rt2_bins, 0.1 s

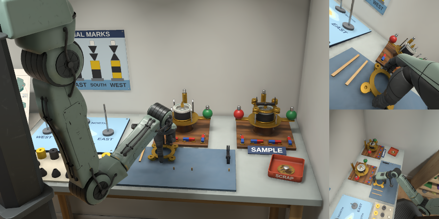R 543 83 33, 0 0 -100, 85 52 0, 89, tips 20 1 149, 31 109 150, 8 109 150, -13 49 71. Base. Camera -397 -781 878, 66 59 -46, 64 -76 -6

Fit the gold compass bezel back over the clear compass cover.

0 128 128 131 128 128 128 91 128 128 128 128 128 128 128 128 128 128 128 127 128 128 128
